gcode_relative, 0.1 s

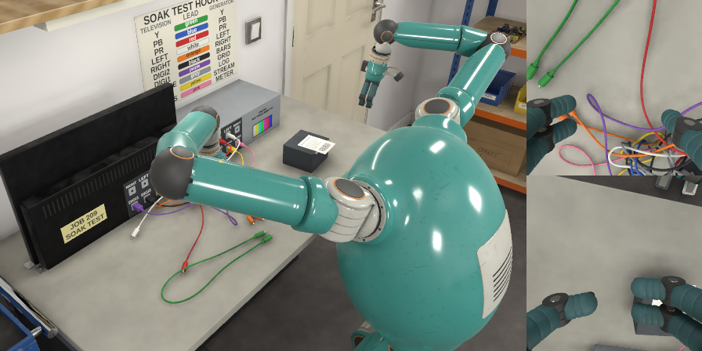R 344 -400 1051, 10 2 -99, -25 97 -1, 26, tips 0 -22 130, 12 21 131, -12 21 130. L 449 196 977, 1 -7 -100, 87 49 -3, 76, tips 0 52 146, 12 -41 143, -12 -41 143. Base. Camera -318 931 1785, 52 -63 -57, -77 -64 1

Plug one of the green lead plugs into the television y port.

T1 G91 G1 X0.0 Y0.0 Z0.0 A0.0 B0.0 C0.0 S26.4
T2 G91 G1 X-20.8 Y-12.6 Z-4.0 A0.6 B-0.2 C-8.0 S57.0
T2 M100 (thumb) 0.0 -2.5 -3.2
T2 M100 (index) 0.0 3.6 -1.0
T2 M100 (middle) 0.0 3.6 -1.0
